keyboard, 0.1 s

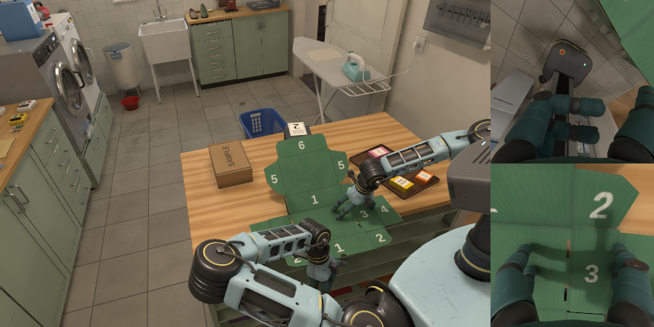R 325 847 776, -8 97 24, 96 1 29, 112, tips 19 -66 131, 19 66 131, -19 68 130, -19 -67 131. L 169 854 480, 21 97 -12, 60 -3 80, 54, tips 19 92 115, 19 21 85, -19 21 85, -19 91 116. Base. Camera 1756, -5 62 79, 100 8 0

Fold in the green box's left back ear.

R> f1 middle 0 -1 0 L> d5 f13 w5 i2 q2 x1
